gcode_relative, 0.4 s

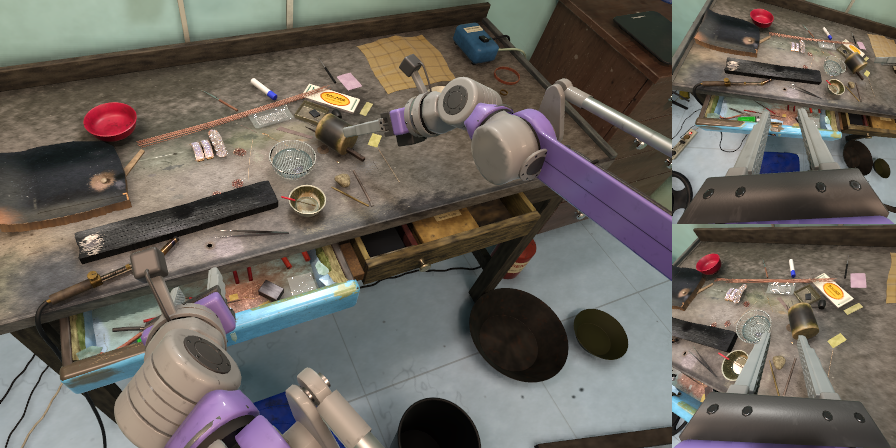R 598 -646 125, 71 -20 -67, -46 -86 -23, 40. L 652 -217 188, 44 -59 -67, -60 -75 26, 40. Camera 426 -12 720, 17 -57 -81, -91 -40 9

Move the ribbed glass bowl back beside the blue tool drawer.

M2
